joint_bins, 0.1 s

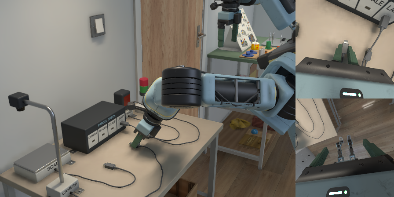R joints 155 26 -92 97 -55 100 -106, 423 -88 328, 0 0 -100, 0 -100 0, 110. L joints -36 122 41 115 58 -53 85, 545 360 20, 49 13 -86, 26 -96 0, 18. Torso joints 397. Base. Camera -157 1154 628, 58 -72 -38, -78 -62 -2

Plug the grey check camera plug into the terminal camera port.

128 128 128 128 128 128 128 255 136 125 127 127 136 128 116 0 128 128 128 128
